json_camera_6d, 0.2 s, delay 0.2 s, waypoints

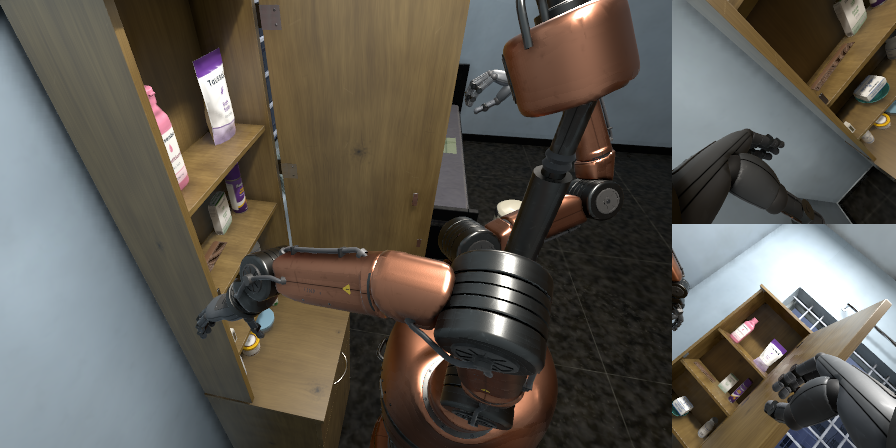R 322 -275 843, -67 61 43, -74 -55 -37, 12, tips 13 27 104, 17 51 106, 4 52 106, -10 53 102. L -188 194 672, 3 78 63, 98 12 -19, 81, tips 13 10 103, 18 -89 104, 3 -89 105, -11 -90 102. Camera 1120, -3 -78 -63
{"right": {"position": [0.322, -0.275, 0.843], "rotation": [-0.010, 0.565, -0.825, -0.745, -0.555, -0.371], "gripper": 0.012, "thumb": [0.013, 0.027, 0.104], "index": [0.017, 0.051, 0.106], "middle": [0.004, 0.052, 0.106], "ring": [-0.010, 0.053, 0.102]}, "left": {"position": [-0.188, 0.194, 0.672], "rotation": [0.218, -0.621, 0.753, 0.975, 0.118, -0.186], "gripper": 0.081, "thumb": [0.013, 0.010, 0.103], "index": [0.018, -0.089, 0.104], "middle": [0.003, -0.089, 0.105], "ring": [-0.011, -0.090, 0.102]}}

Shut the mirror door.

{"right": {"position": [0.332, -0.338, 0.899], "rotation": [-0.010, 0.565, -0.825, -0.744, -0.556, -0.372], "gripper": 0.013, "thumb": [0.013, 0.026, 0.105], "index": [0.017, 0.052, 0.106], "middle": [0.004, 0.052, 0.106], "ring": [-0.010, 0.053, 0.102]}, "left": {"position": [-0.188, 0.193, 0.672], "rotation": [0.218, -0.620, 0.753, 0.976, 0.117, -0.186], "gripper": 0.081, "thumb": [0.013, 0.010, 0.103], "index": [0.018, -0.089, 0.104], "middle": [0.003, -0.089, 0.105], "ring": [-0.011, -0.090, 0.102]}}
